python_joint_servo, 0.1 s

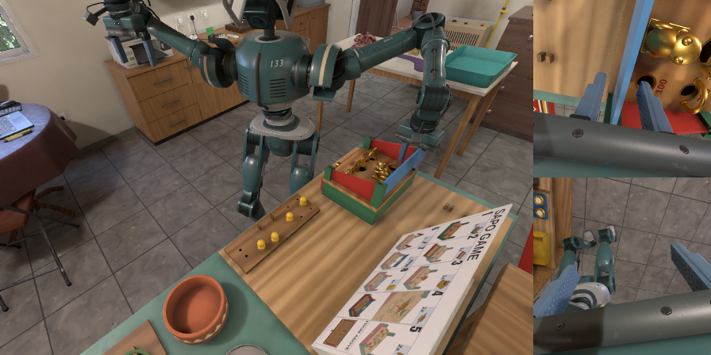R joints 162 57 -121 99 -49 115 -139, 329 -318 444, 0 0 -100, 0 -100 0, 110. L joints 53 126 -66 121 104 -74 -27, 205 525 161, -1 0 -100, -42 -91 0, 38. Torso joints 427. Base. Camera 955 398 712, -66 -33 -68, -39 92 -7
right.servo_j([2.822, 0.997, -2.121, 1.730, -0.859, 2.012, -2.429])
right.gripper.move(0.110)
left.servo_j([0.928, 2.206, -1.158, 2.114, 1.822, -1.289, -0.479])
left.gripper.move(0.038)
torso.move(0.427)
base.move(0.000, 0.000, 0.000)

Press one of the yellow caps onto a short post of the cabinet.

left.servo_j([0.937, 2.233, -1.057, 2.095, 1.888, -1.386, -0.497])
